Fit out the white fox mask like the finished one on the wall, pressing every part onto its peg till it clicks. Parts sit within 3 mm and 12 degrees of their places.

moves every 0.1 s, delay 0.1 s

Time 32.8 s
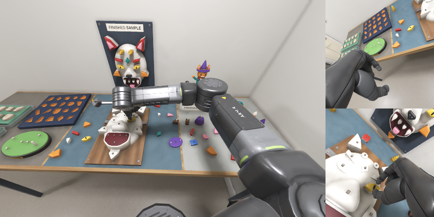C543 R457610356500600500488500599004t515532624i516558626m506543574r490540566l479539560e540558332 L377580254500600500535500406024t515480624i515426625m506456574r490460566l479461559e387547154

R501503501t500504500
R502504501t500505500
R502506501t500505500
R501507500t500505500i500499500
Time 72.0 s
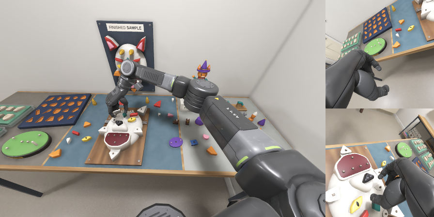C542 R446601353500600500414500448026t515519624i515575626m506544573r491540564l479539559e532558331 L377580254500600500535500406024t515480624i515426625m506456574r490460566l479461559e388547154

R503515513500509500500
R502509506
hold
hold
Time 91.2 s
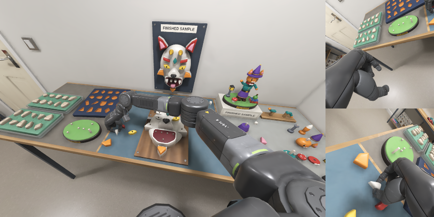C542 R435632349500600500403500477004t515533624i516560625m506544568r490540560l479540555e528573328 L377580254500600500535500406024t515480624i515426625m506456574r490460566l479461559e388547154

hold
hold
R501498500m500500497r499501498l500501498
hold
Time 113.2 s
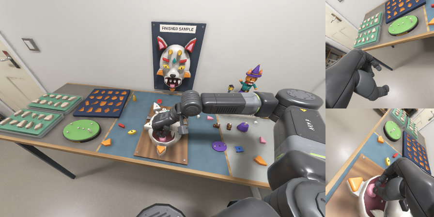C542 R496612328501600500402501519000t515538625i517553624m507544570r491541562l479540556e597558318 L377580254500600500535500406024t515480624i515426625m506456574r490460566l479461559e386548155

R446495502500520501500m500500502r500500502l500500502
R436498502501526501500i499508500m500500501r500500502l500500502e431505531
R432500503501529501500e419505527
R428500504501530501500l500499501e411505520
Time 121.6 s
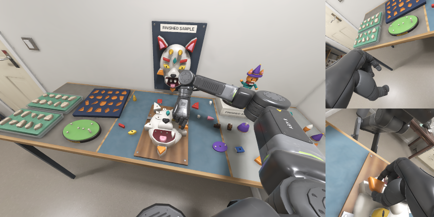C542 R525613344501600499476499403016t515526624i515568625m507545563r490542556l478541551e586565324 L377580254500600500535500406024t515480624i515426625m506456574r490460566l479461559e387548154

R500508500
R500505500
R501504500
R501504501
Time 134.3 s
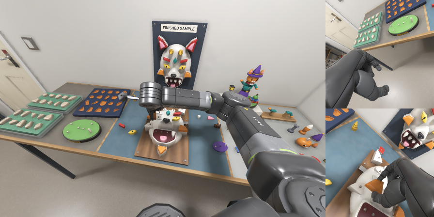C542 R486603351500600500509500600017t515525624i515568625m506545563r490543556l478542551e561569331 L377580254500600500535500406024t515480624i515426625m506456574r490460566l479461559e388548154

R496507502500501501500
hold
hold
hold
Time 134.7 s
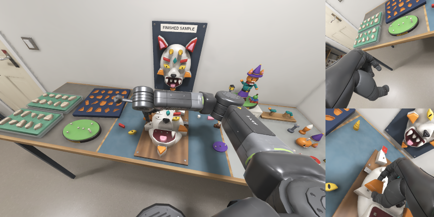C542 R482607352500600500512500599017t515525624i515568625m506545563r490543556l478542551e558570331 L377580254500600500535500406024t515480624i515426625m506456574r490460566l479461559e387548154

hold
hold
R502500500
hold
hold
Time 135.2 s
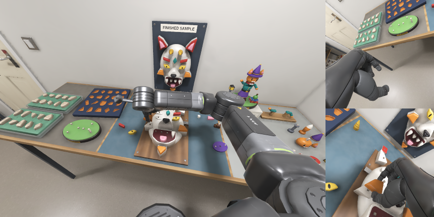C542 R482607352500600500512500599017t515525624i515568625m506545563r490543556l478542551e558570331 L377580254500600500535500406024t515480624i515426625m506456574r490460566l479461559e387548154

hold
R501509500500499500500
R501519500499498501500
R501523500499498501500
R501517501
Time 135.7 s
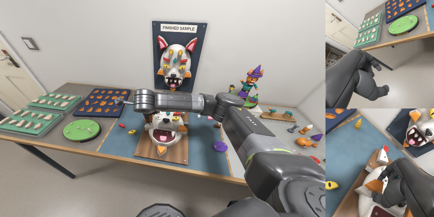C542 R482611352500600499511501599017t515525624i515568625m506545563r490543556l478542551e559572331 L377580254500600500535500406024t515480624i515426625m506456574r490460566l479461559e387548154

R501511501
R501507501
R501505500
R501504500
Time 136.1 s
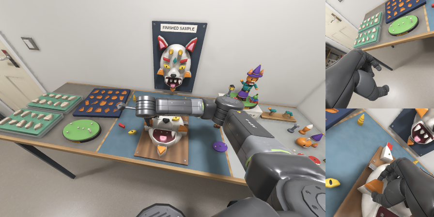C542 R482616352499600499510501599017t515525624i515568625m506545563r490543556l478542551e559575330 L377580254500600500535500406024t515480624i515426625m506456574r490460566l479461559e387548154

R501505500t499509499i502491498
R501505501
hold
hold
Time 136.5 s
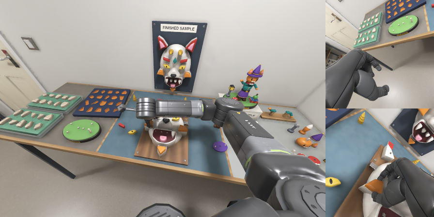C542 R482618352499600499510501599017t514525624i515568625m506545563r490543556l478542551e560576329 L377580254500600500535500406024t515480624i515426625m506456574r490460566l479461559e387548154

Rt501507499i501493499
R501500501t500502500i500498500
Rt500499500i500501500
Rt500499500i500501500
Rt500498500i500502500
Rt500498500i500502500
Rt500495500i500505500m500500502r500499501l500499501
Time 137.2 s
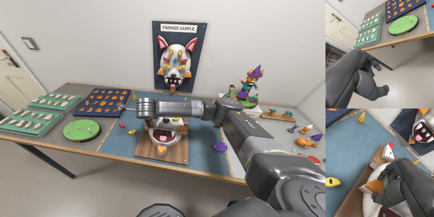C542 R482618352499600499510501599020t513523625i516569625m506545563r490543556l478542551e560576329 L377580254500600500535500406024t515480624i515426625m506456574r490460566l479461559e387548154

R500499500t501496500m500499506r500499502
Ri500504500r500498506l501498505
Rm500500506r500499504l501499503
Rt501500500m500500506r500499507l501499506
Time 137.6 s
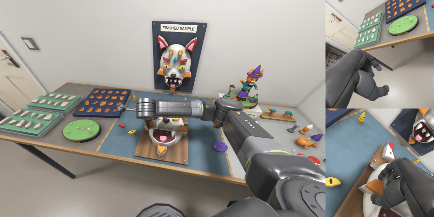C542 R482618352499600499510501599026t514519625i515574625m506544568r490542558l478541553e559576329 L377580254500600500535500406024t515480624i515426625m506456574r490460566l479461559e387548154

R501499501
R501495501r500499504l500499504
R501491501t501504500i500498500m500500501r500500502
R501488501t500506500i499495500m500500501
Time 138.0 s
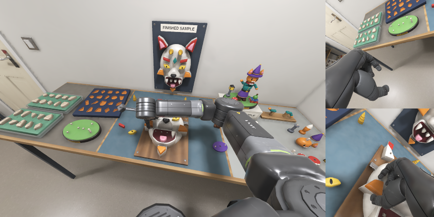C542 R482618352499600499510501599026t515518624i515575625m506544573r490540565l479539559e559575329 L377580254500600500535500406024t515480624i515426625m506456574r490460566l479461559e387548154

R501488501500500499500
R501492501t500505500i500495500
R501496501501500499500t500504500i500495500e500494501
Rt500504500i500495500
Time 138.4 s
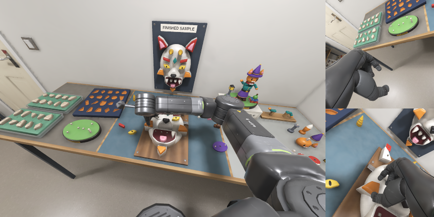C542 R482613352500600499510501599018t515524625i515571625m506543574r490540566l478539559e559574330 L377580254500600500535500406024t515480624i515426625m506456574r490460566l479461559e387548154

Rt500504500i500495500
R501501501t500505500i500495500
R501501501t500505500i500495500
R501502501t500505500i501494500
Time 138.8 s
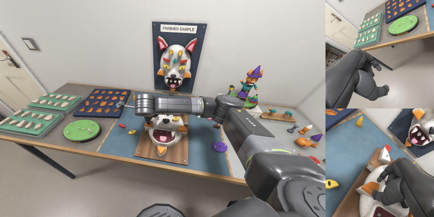C542 R482614352500600500510500599010t515529625i515565626m506544574r490541566l478539559e559573330 L377581254500600500535500406024t515480624i515426625m506456574r490460566l479461559e387548154

R501502500t500505500i501494500
R501503500t500505500i501494500
R501503500t500505500i501494500
R501506501t500505500i501494500
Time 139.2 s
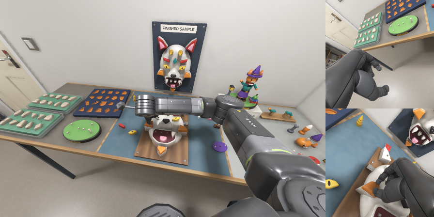C542 R482615352500600500510500599000t515535625i516558626m506544574r490541566l478539559e559573330 L377581254500600500535500406024t515480624i515426625m506456574r490460566l479461559e387548154

R501510501t500506500i501494500
R501514501t500507499i500496499
R502518501t501508498i501493498m500500499
Rt501513496i501489497m500500497r500500497l501501498
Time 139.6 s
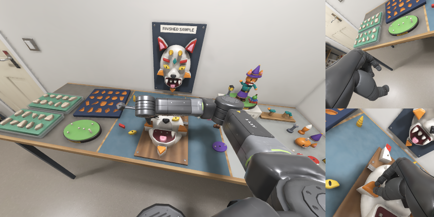C542 R482615353499600501510499599000t514537626i517553626m506544574r490541566l478539559e559574331 L377581254500600500535500406024t515480624i515426625m506456574r490460566l479461559e387548155

R503518502t502512497i501492498
Rt503514496i502489496m500500497r500500497l501501497
Ri502490497m500500497r500500497
Rt502505499i500502501m500500497l500500498
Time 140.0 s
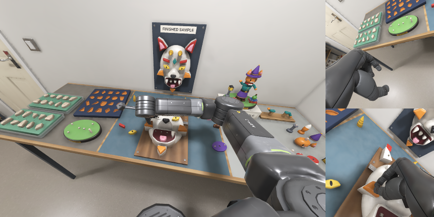C542 R482616353499600500510500600000t513539625i517548625m506544571r490541563l479540557e559575331 L377581255500600500535500406024t515480624i515426625m506456574r490460566l479461559e387548156

Ri499503501m500499500r500501500l500499500
Rt502506499i499501500m500500502r500500502l500500502
R501507503t502504499i499502500m500500503l500500502
R498492503t503498499i499508501m500500503r500500502l500500502
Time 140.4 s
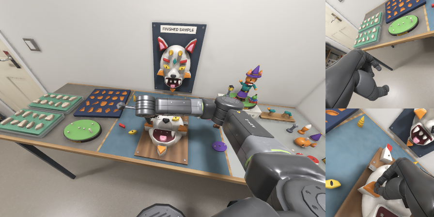C542 R481615353499600500510500600000t512538625i517549625m506543571r490541563l479539557e559575331 L377581255500600500535500406024t515480624i515426625m506456574r490460566l479461559e387548156

R486485504500503499500t503492499i498514501m500500503r500500502l500500502
R471485506501507500500t502490499i499513500r500500502
R457493505501510500500i499509500e446493502
R448497507501513500500t500496500e437491498
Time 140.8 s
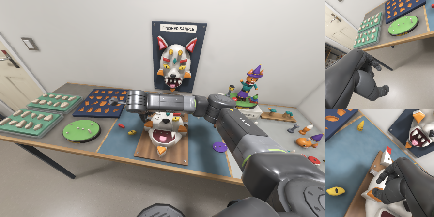C542 R474611353500600499516501599007t515531624i516562625m506543574r490541565l478539559e551573330 L377580254500600500535500406024t515480624i515426625m506456574r490460566l479461559e387548154

R444499509500514500500e433485493
R444501510500514500500e431484486
R448506510500513500500e434489480
R454513508501512501500e440492477
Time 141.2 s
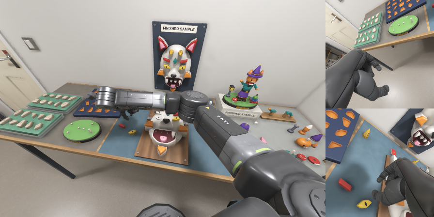C542 R452612357501600499534500594011t515529624i515564626m506544574r490541566l478540559e526568328 L377581254500600500535500406024t515480624i515426625m506456574r490460566l479461559e388548154

R467519506501509501500e455496479
R480524504501505501500e471503483
R492520502
R498511501
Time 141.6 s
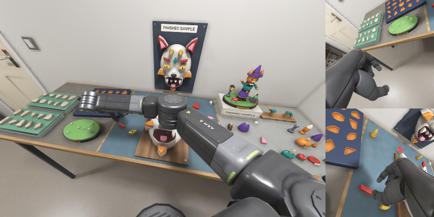C542 R440619359500600500544500590011t515529624i515564626m506544574r490541566l478540559e508566320 L378580254500600500535500406024t515480624i515426625m506456574r490460566l479461559e388548154

R501502501
R501500500500500500500
hold
hold
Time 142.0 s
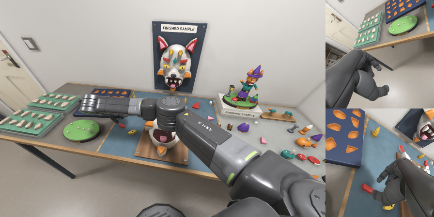C542 R439621359500600500544500590011t515529624i515564626m506544574r490541566l478540559e506567319 L378580254500600500535500406024t515480624i515426625m506456574r490460566l479461559e388548154

R501509500
R501519500
R502524499
R501521500
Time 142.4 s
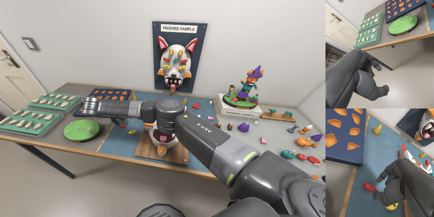C542 R440626359500600500544500590011t515529624i515564626m506544574r490541566l478540559e506569318 L378580254500600500535500406024t515480624i515426625m506456574r490460566l479461559e388548154

R501515500
R501511500
R501505500
hold
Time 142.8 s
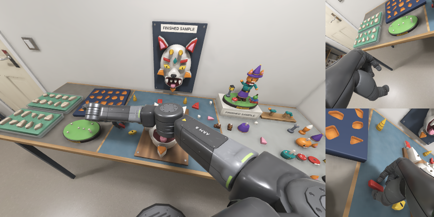C542 R440632359500600500544500590011t515529624i515564626m506544574r490541566l478540559e505573317 L378580254500600500535500406024t515480624i515426625m506456574r490460566l479461559e388548154

R501500500
Rt500503500i500497500
Rt500505500i500495500
Rt500505500i501494500
Rt500505500i501494500
Rt500504500i501495500
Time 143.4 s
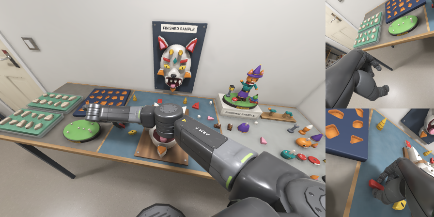C542 R440632359500600500544500590005t515533624i516560626m506543574r490541566l478540559e505574317 L378580254500600500535500406024t515480624i515426625m506456574r490460566l479461559e388548154

Rt500503499i500496499
Rt501507498i501492497m500500498r500500498l501500498
Rt501510497i502490496m500500497r500500497
Rt501510497m500500497l501500497
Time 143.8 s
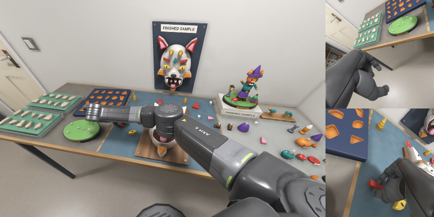C542 R440632359500600500544500590003t515533625i516558626m506544574r490541565l478540559e505574317 L378580254500600500535500406024t515480624i515426625m506456574r490460566l479461559e388548154

Rt501512497i501490497m500500497r500500497
Rm500500497r500500497l500500498
Rm500500497l500500498
Ri502489496m500500497r500500497l500500498
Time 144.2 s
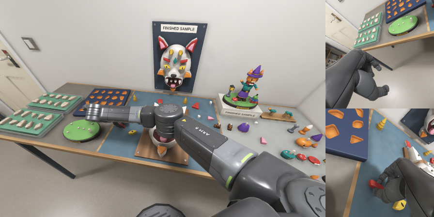C542 R440632359500600500544500590002t515534625i516558626m507544570r490541561l479540556e505574317 L378580254500600500535500406024t515480624i515426625m506456574r490460566l479461559e388548154

hold
R501493501m500500497r500501497l500501498
R501481500
R505468501m500500497r500501498l500501498
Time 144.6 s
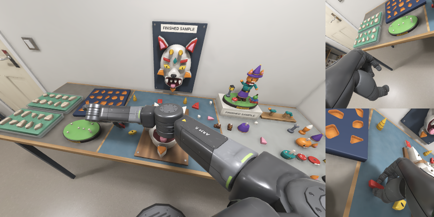C542 R440632359500600500544500590002t515534625i516558626m507544567r490541559l479540554e505573317 L378580254500600500535500406024t515480624i515426625m506456574r490460566l479461559e388548154

R511462503e512480513
R524464506
R541471511m500501498r499501499l500501499
R555479514
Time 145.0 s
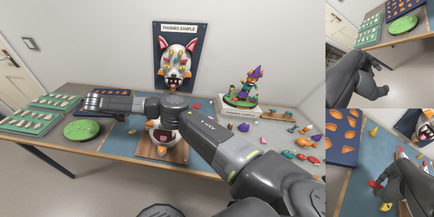C542 R444618360500600500544500590002t515534625i516558626m507544564r490541557l478541552e511567322 L378580254500600500535500406024t515480624i515426625m506456574r490460566l479461559e388548154

R563484516e560494522
R563485515e560492517
R562486515e559493511
R558487514e553493507
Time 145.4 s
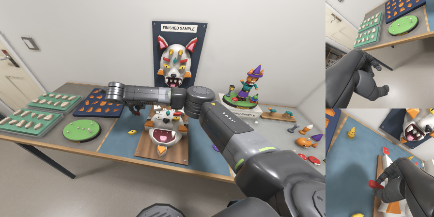C542 R466611365500600500544500590002t515534625i516558626m507545562r490542556l478542551e534564331 L378580254500600500535500406024t515480624i515426625m506456574r490460566l479461559e387548154

R553488513
R545490512
R538491510500501500500
R527494507
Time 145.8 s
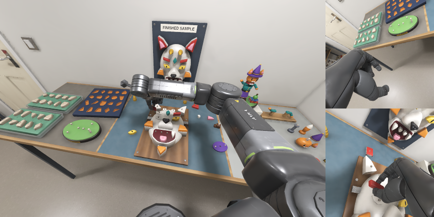C542 R487606371500600500544500590002t515534625i516558626m507545562r490542556l478542551e554562333 L377580254500600500535500406024t515480624i515426625m506456574r490460566l479461559e387548154

R515497504
hold
hold
hold
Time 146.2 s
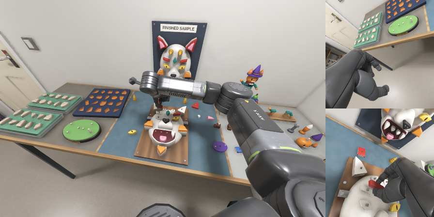C542 R494605373500600500545500589002t515534625i516558626m507545562r490542556l478542551e560561332 L377580254500600500535500406024t515480624i515426625m506456574r490460566l479461559e387548154

R500510500500500499500
R500519500500499499500
R501523500
R501517500
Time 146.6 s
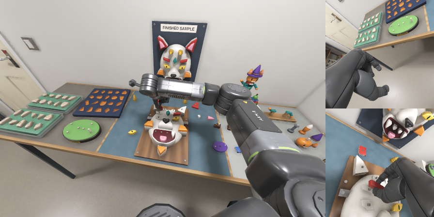C542 R494609373501600500544499590002t515534625i516558626m507545562r490542556l478542551e560563332 L377580254500600500535500406024t515480624i515426625m506456574r490460566l479461559e387548154

R501511500
R501508500
R501505501
R501504501e500499500
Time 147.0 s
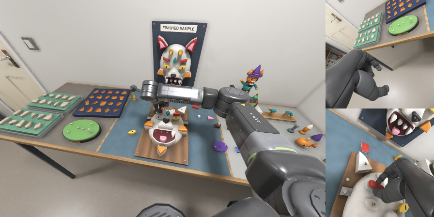C542 R494614372501600500544499590002t515534625i516558626m507545562r490542556l478542551e560566331 L377580254500600500535500406024t515480624i515426625m506456574r490460566l479461559e387548154

R501504500e500498500
R501505500
hold
Rt502511496i501490497r500501500
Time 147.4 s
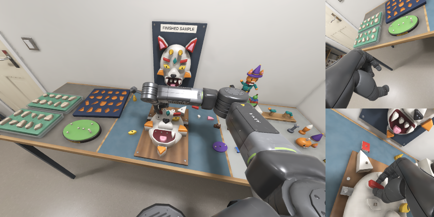C542 R494616373501600500544499590002t515534625i516558626m507545562r490542556l478542551e560566331 L377580254500600500535500406024t515480624i515426625m506456574r490460566l479461559e387548154

R501501500500500500500
hold
hold
R501500501t501505499i501495499
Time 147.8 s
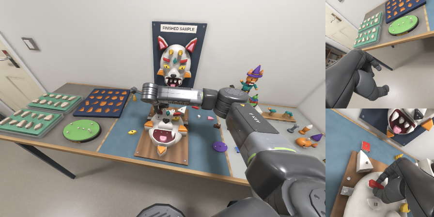C542 R494616373501600501544499590002t515535624i516558626m507545562r490543556l478542551e560566332 L377580254500600500535500406024t515480624i515426625m506456574r490460566l479461559e387548154

R501499501t500499500i500501500
hold
Rt500499500i500502500
Rt500498500i500502500
Rt500497500i499503500
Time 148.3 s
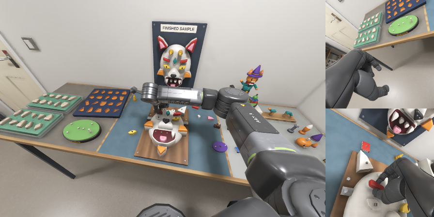C542 R494616373501600500544499590005t515533624i516560626m507545562r490543556l478542551e560566331 L377580254500600500535500406024t515480624i515426625m506456574r490460566l479461559e387548154

Rt500494500i499506500m500499504r500498503l501498502
Rt500496500r500497504l500499503
Rt500498500i500503499m500499508r500498507l501498506
Rm500500504l500500504
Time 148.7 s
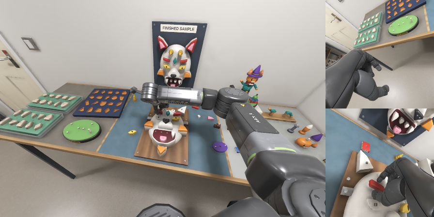C542 R494616373501600500544499590012t515528624i515566626m507544566r490540559l478540553e560566331 L377580254500600500535500406024t515480624i515426625m506456574r490460566l479461559e387548154

Rr500500504l500500502
R501499500m499500502l500500502
R501495500r500500502
R501491500t500503500i500499500m500500505r500500502l501499503
